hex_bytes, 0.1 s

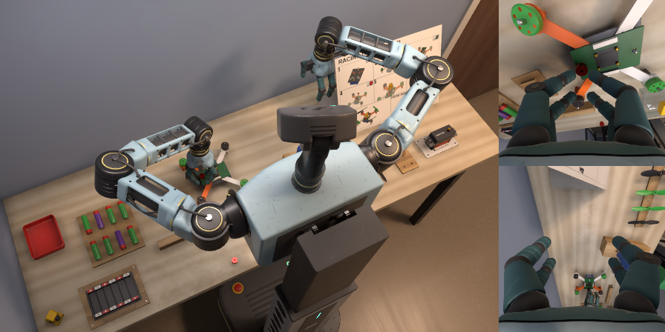R 247 1208 959, 0 100 0, 44 0 -90, 85, tips 19 -51 131, 19 50 131, -19 51 131, -19 -50 131. L -111 1401 722, 1 99 -17, 100 0 9, 16, tips 19 16 131, 19 -16 131, -19 -16 131, -19 16 131. Base. Camera 1477, 3 88 48, 100 -3 0

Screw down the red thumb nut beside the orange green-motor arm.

8008008008008008003CB80080080080080080080080080080080080080182E80078D800577DAF800800800800800800800800800800800800800800800
